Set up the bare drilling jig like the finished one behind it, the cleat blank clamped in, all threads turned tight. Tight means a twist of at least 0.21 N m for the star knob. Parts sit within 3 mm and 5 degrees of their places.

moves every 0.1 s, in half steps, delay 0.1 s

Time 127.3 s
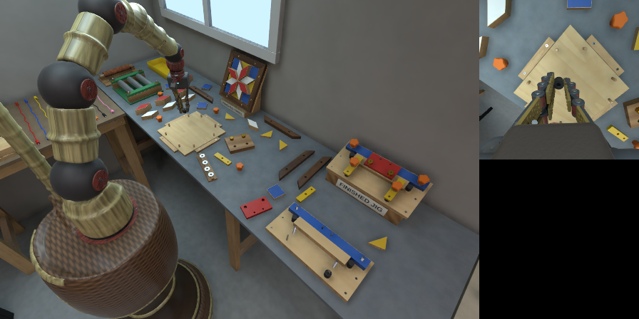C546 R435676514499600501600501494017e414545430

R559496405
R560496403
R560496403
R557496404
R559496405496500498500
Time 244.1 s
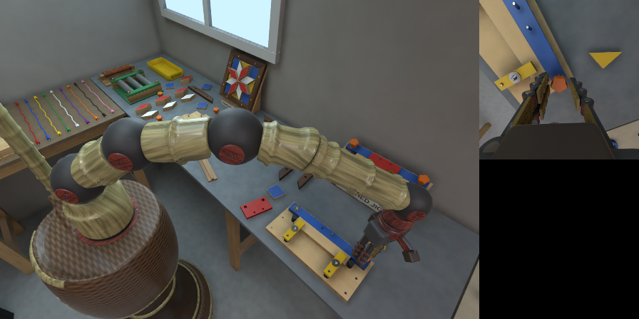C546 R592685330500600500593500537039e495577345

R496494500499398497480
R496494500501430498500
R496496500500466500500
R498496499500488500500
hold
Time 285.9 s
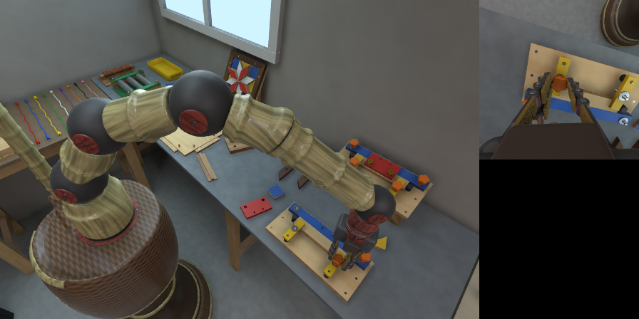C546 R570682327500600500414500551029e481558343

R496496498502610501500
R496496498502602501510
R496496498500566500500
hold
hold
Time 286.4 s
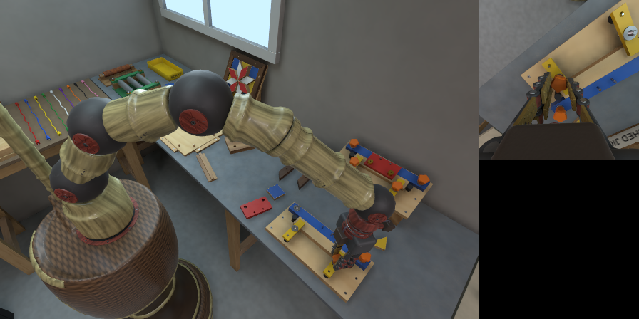C546 R570682327500600500485500599029e481558344

hold
hold
R497496501501492498500
R496496503501456498500
R497496501500416500500
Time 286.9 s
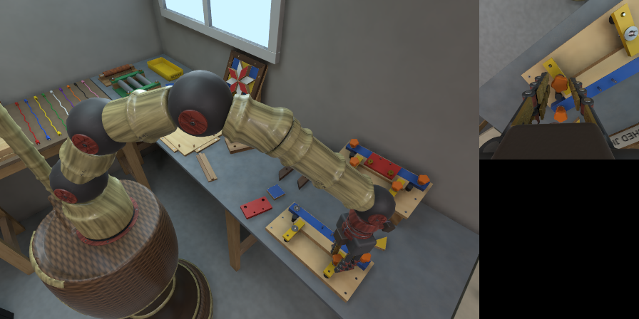C546 R570682327500600500484500599039e481558343

R497496501498396499500
R498496499498392499500
R496496500500390500500
R497496501500390500500
R498496499498392499500
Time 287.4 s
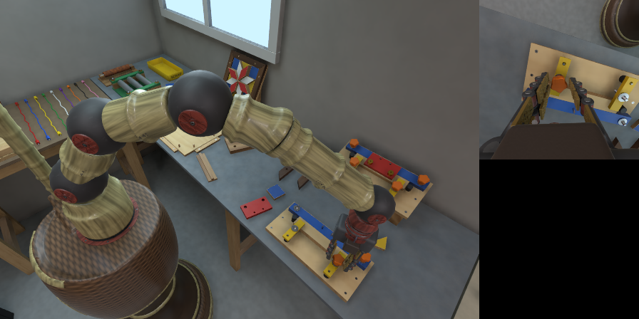C546 R570682327500600501409500541039e481558343

R498496499498392499500
R496496500498392499500
R496496500500392500500
R497496501500392500500
R498496499498390499500
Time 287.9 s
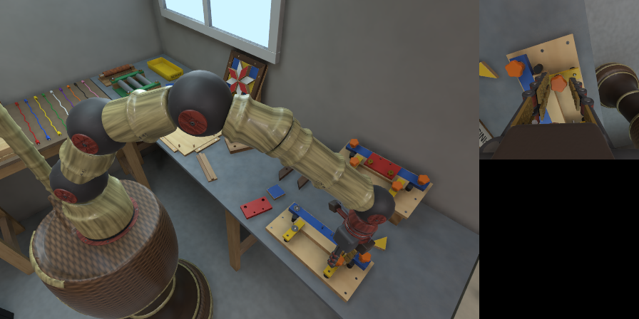C546 R570682327500600501416500445039e481558343

R498496499498390499500
R496494500498392499500
R497496501498392499500
R497496501498392499500
R497496501500392500500
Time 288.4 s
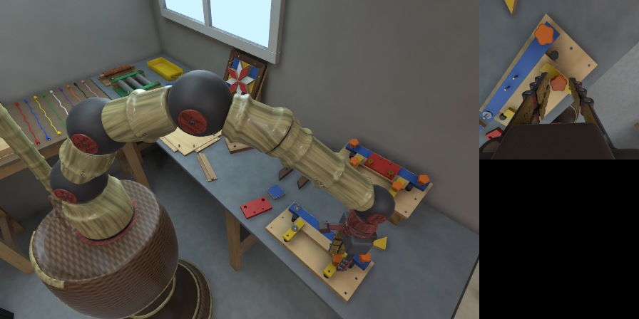C546 R570682327500600500501500400039e481558343

R496496500500392500500
R496496498498392499500
R498496499498390499500
R497496501498390499500
R497496501498392499500
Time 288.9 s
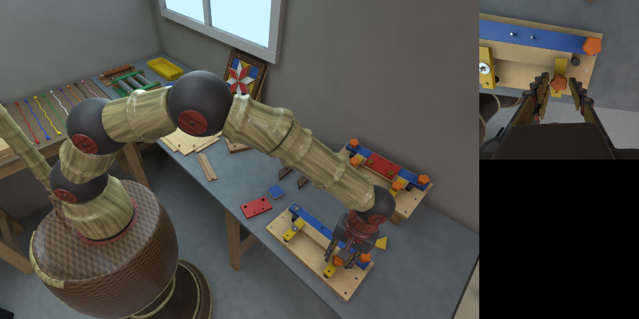C546 R570682327500600500579500439039e481558343

R497496501498392499500
R497494501500392500500
R496496500500392500500
R496496498498392499500
R498496499498390499500
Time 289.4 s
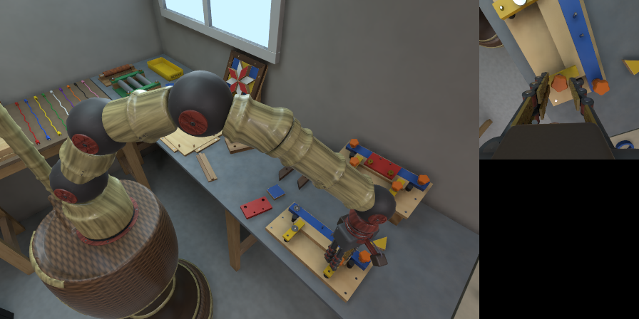C546 R570682327500600500590500543039e481558343

R497496501500398500480
R497496501500430500500
R497496501500466500500
hold
R496496500
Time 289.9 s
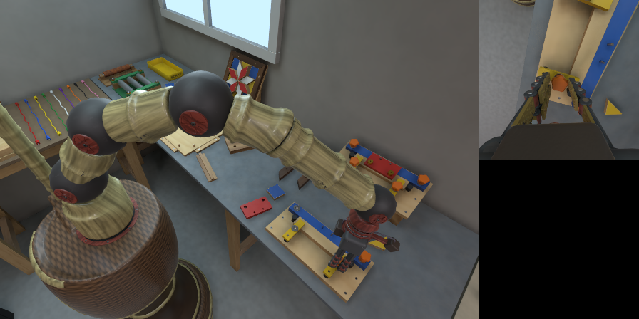C546 R570682327500600500547500588031e481558343

hold
hold
hold
hold
R496496498500544500500
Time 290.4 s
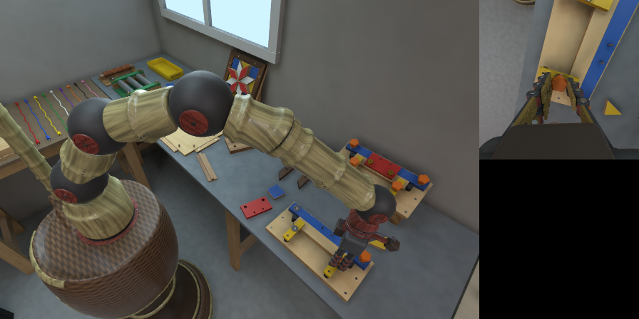C546 R570682327500600500547500588029e481558343

R496496498500590500500
R496496498500610500500
R496496498501610498500
R496496498501610498500
R496496498501612498500
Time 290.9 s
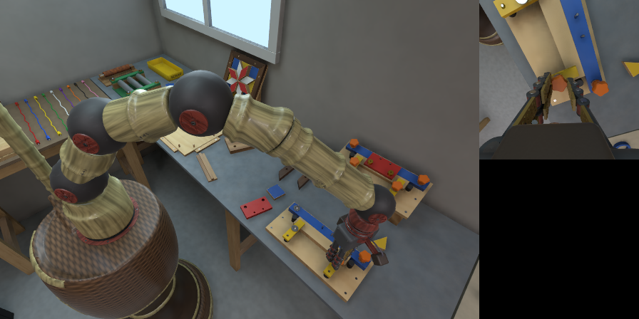C546 R570682328500600500596500527029e481558344

R496496498503612499500
R496496498503612499500
R496496498500612500500
R496496498500612500500
R496496498502612501500
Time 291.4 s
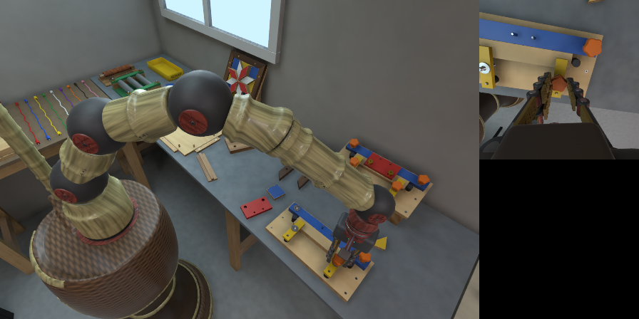C546 R570682328500600500574500432029e481558343

R496496498502612501500
R496496498502610501500
R496496498503610499500
R496496498503612499500
R496496498503612499500
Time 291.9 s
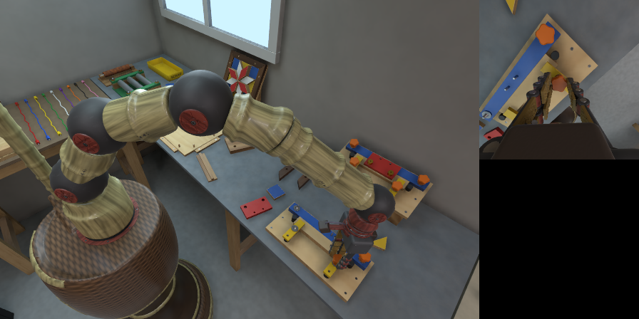C546 R570682328500600499482499402029e481558344

R496496498503612499500
R496496498503612499500
R495496497503612499500
R495496497503612499500
R496496498501612498500
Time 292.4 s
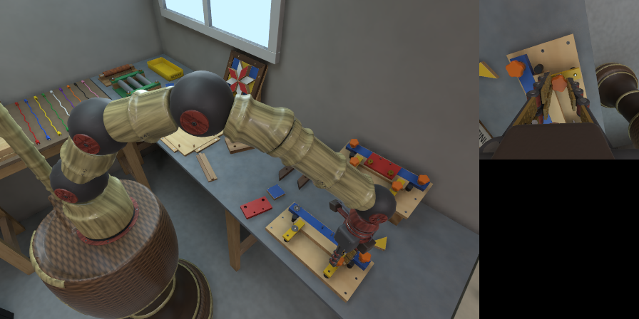C546 R570682327499600500407499463029e481558344

R496496498501612498500
R496496498501610498500
R496496498500610500500
R496496498500612500500
R496496498500612500500
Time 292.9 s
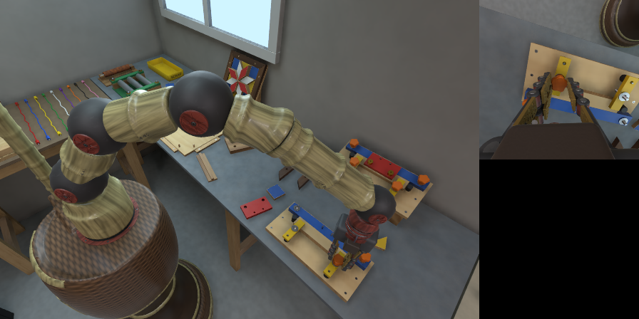C546 R570682327500600500419500559029e481558343

R496496498500612500500
R496496498502604501510
R496496498502566501500
R496496498500526500500
hold
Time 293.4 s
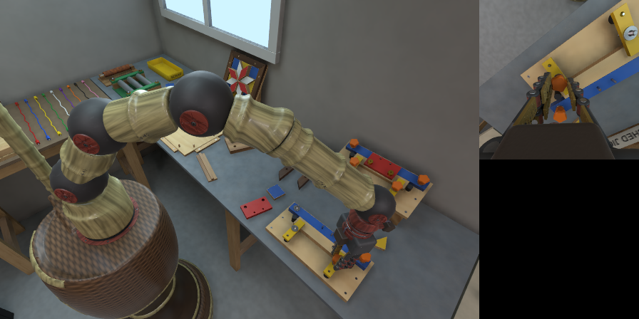C546 R570682327500600500486500599029e481558343

hold
hold
hold
hold
R496496503500492500500
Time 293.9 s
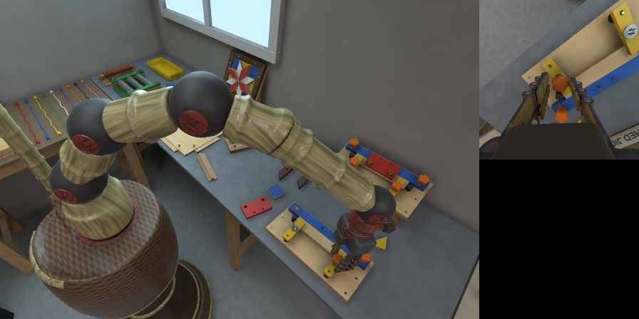C546 R570682327500600500487500599039e481558343

R497496501500454500500
R496496500501412498500
R496496498501392498500
R496496500498388499500
R497496501498388499500
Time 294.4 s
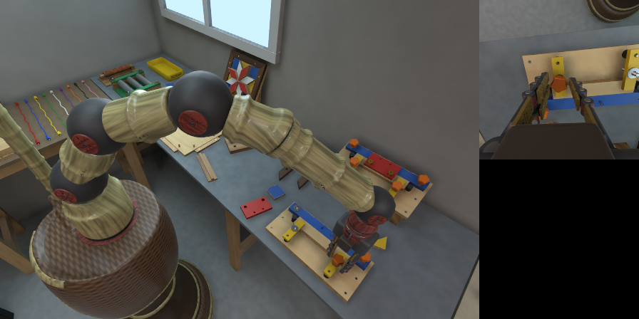C546 R570682327500600501430500572039e481558343

R497496501498388499500
R498496499498388499500
R496496498500388500500
R496496500500388500500
R497496501498388499500
